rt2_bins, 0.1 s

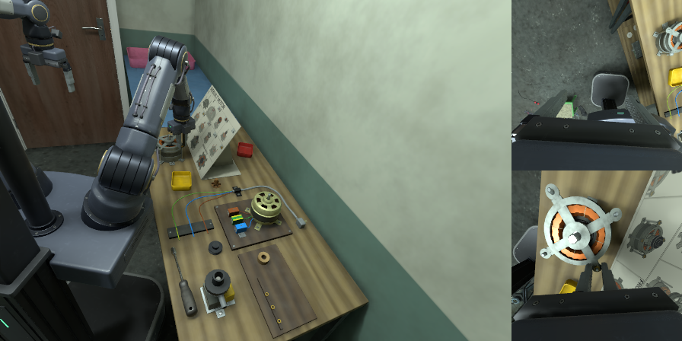R 533 -195 94, 0 -1 -100, 79 -61 0, 17. L 381 203 340, 0 0 -100, 0 -100 0, 110. Base. Camera -442 -504 780, 79 -4 -61, 9 -98 18

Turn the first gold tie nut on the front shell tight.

0 128 128 128 129 130 171 216 128 128 128 128 128 128 0 128 128 128
